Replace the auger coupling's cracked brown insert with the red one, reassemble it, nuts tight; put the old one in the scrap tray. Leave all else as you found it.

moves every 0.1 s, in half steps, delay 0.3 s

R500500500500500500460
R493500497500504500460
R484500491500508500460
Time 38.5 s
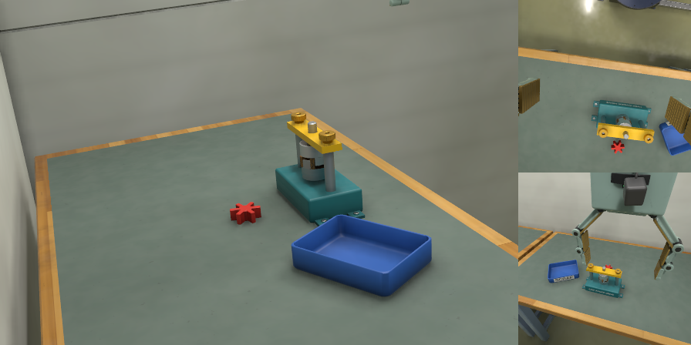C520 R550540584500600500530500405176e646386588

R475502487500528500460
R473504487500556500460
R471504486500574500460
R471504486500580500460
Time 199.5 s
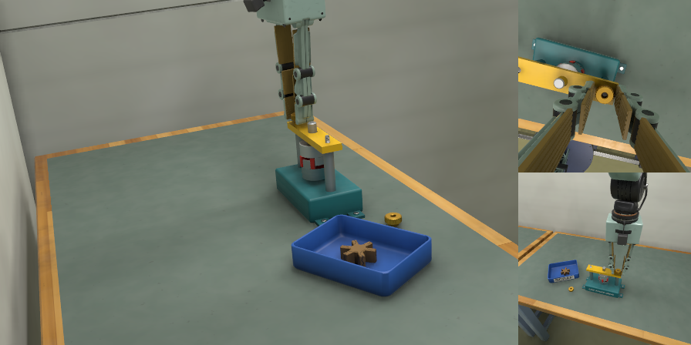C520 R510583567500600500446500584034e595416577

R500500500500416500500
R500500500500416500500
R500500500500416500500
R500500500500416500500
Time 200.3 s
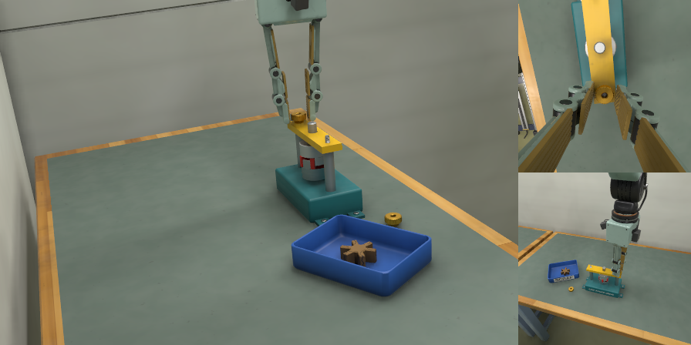C520 R510583567500600500402500479034e595416577

R500500500500416500500
R500500500500416500500
R500500500500414500500
R500500500500416500500
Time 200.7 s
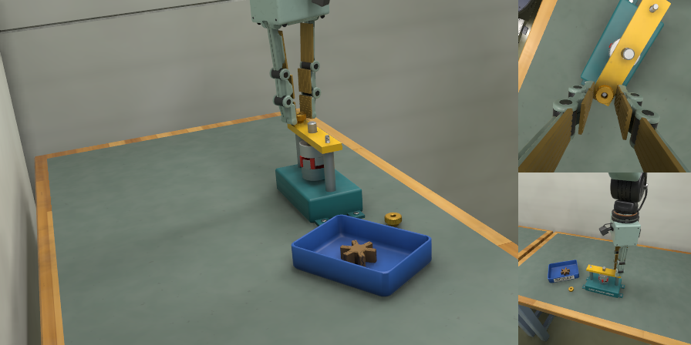C520 R510583567500600500431500427034e595416577

R500500500500416500500
R500500500500416500500
R500500500500416500500
R500500500500416500500
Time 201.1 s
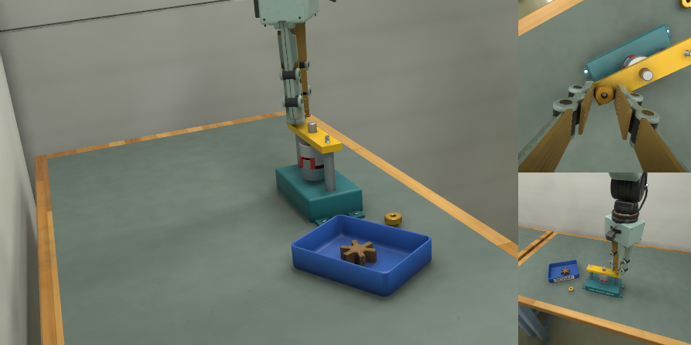C520 R510583567500600500485500401034e595416577

R500500500502416501500
R500500500502416501500
R500500500500416500500
R499500502500416500500
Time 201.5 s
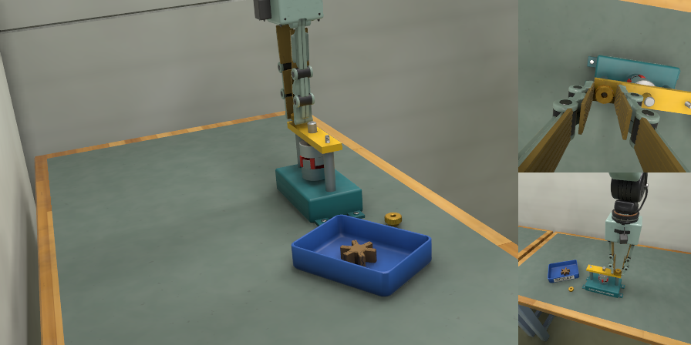C520 R510583567500600500544500410034e595416577

R499500502500416500500
R500500500500416500500
R500500500500416500500
R500500500500430500484
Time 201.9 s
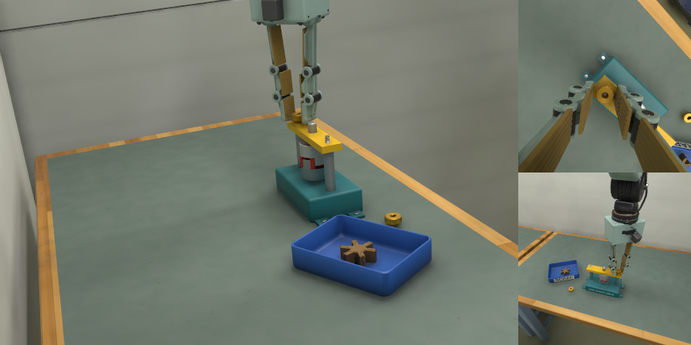C520 R510583567500600500588500452034e595416577

R500500500500462500500
hold
hold
hold
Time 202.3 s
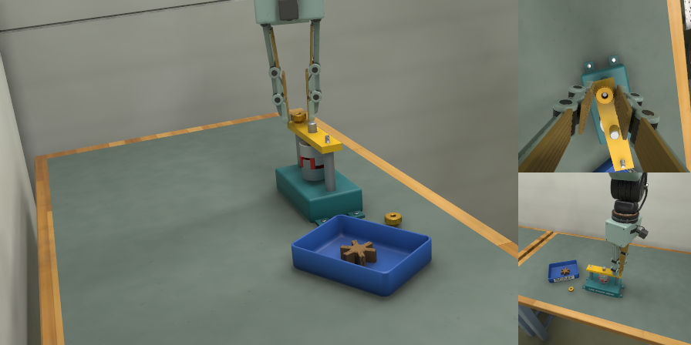C520 R510583567500600500600500497029e595416577

hold
R500500500500516500500
R500500500500546500500
R500500500500574500500
